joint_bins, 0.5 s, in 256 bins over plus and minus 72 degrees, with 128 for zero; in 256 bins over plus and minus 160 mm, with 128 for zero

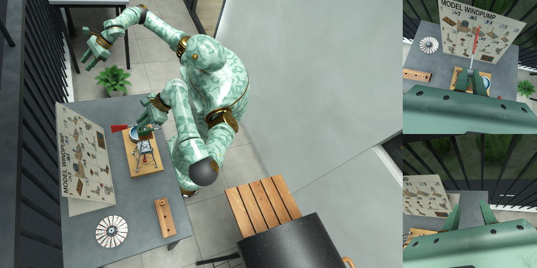R joints 111 60 -76 118 -136 87 21, 599 -233 318, 69 18 -70, 25 -97 0, 43. L joints 138 47 -80 135 -126 118 49, 439 159 365, 59 -2 -81, -2 -100 1, 13. Torso joints 197. Base. Camera 538 671 1144, -34 -44 -83, -92 33 20

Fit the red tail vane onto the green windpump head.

128 128 128 128 128 128 128 101 125 129 128 131 126 126 130 0 128 128 128 128
